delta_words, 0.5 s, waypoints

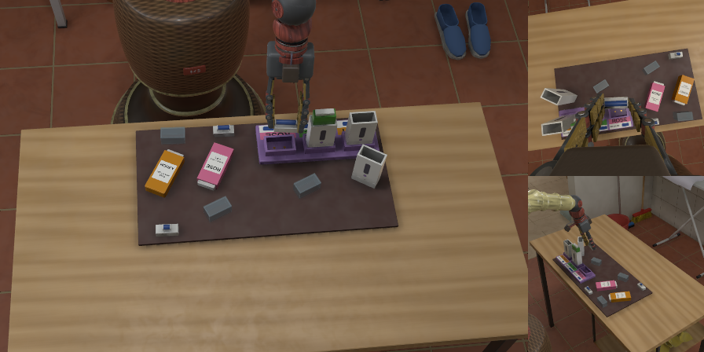R 100 1412 969, 0 96 -29, -100 0 1, 48. Camera 2442, 3 86 51, 100 -4 0

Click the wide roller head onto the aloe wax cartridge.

R right 81 up 5 away 54 ccw 5 close 11
